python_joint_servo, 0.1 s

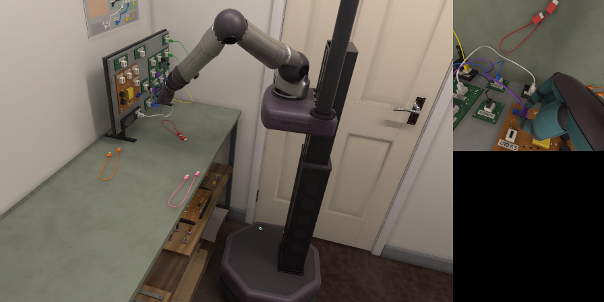R joints -46 61 -51 106 -31 -4 -88, 628 -72 1082, 82 -57 -9, -8 4 -100, 4, tips 15 34 124, 15 62 125, 7 45 63, -10 43 56, -22 41 51. Torso joints 865. Base. Camera 120 1258 1667, 11 -84 -53, -98 -17 7
arm.servo_j([-0.796, 1.073, -0.883, 1.843, -0.539, -0.062, -1.530])
arm.gripper.move(0.004)
arm.move_thumb(0.015, 0.034, 0.124)
arm.move_index(0.015, 0.062, 0.125)
arm.move_middle(0.007, 0.045, 0.063)
arm.move_ring(-0.010, 0.043, 0.056)
arm.move_little(-0.022, 0.041, 0.051)
torso.move(0.865)
base.move(0.000, 0.000, 0.000)

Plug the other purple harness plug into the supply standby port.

arm.servo_j([-0.666, 1.104, -0.807, 1.625, -0.501, 0.133, -1.490])
arm.gripper.move(0.000)
arm.move_thumb(0.016, 0.046, 0.120)
arm.move_index(0.017, 0.049, 0.121)
